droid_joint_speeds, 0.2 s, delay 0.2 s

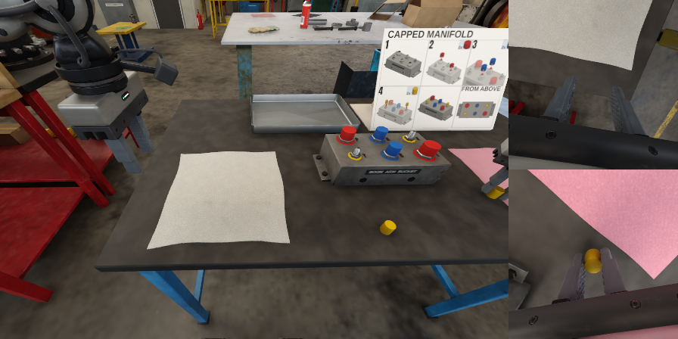R joints 86 79 -90 73 -90 86 -146, 409 -561 27, 0 0 -100, -64 -76 0, 20. L joints 117 52 -101 115 -71 93 -28, 381 199 158, 0 0 -100, -100 0 0, 44. Torso joints 387. Base. Head 0 45. Camera 122 0 382, 71 0 -71, 0 -100 0

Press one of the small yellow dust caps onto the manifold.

[0.31, -0.29, 0.26, -0.10, -0.07, 0.56, 0.18, 1.00, 0.00, 0.00, 0.00, 0.00, 0.00, 0.00, 0.00, 0.60, 0.000, 0.000, 0.000, 0.00, 0.00, 0.00]
